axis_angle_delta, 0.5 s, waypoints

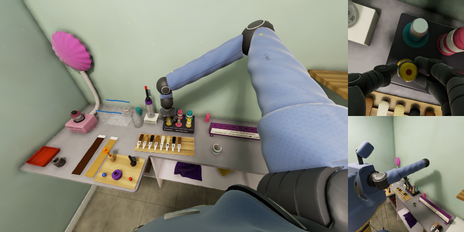R 743 -197 106, 33 -11 -94, -25 -97 3, 24, tips 0 -23 175, 15 23 177, -15 24 177. Head -19 44. Camera 135 -33 756, 68 -23 -70, -33 -95 0

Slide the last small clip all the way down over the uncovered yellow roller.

position: -0.1 0.0 -0.5; rotation: 0.37 -0.87 0.33 0.1; gripper: 1.0; thumb: 0.0 0.2 0.0; index: 0.0 -0.1 0.0; middle: 0.0 -0.2 -0.1
